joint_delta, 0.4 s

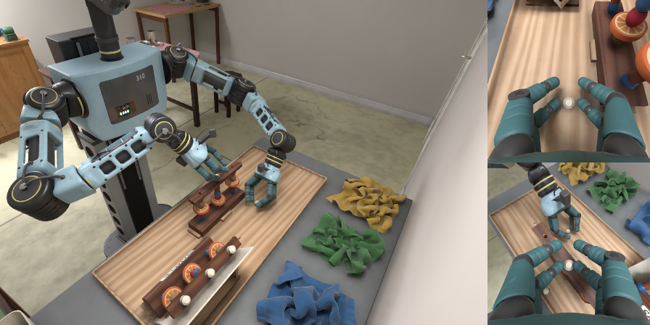R joints 65 39 -63 120 61 -70 115, 487 -4 189, 43 50 -75, 76 -65 0, 15, tips 19 -17 131, 19 14 130, -19 14 131, -19 -15 130. L joints 64 33 -73 66 108 -64 19, 566 84 34, 0 -66 -75, -100 0 0, 25, tips 19 21 132, 19 -21 131, -19 -20 131, -19 21 131. Torso joints 662. Base. Camera 910 -486 736, -45 64 -63, 81 59 2

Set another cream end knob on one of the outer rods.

R501499500499500499500502t500499501i500503501m500503501r500498501 L500500500499500500500489t500494500i500505500m500506500r500494500 B500500500
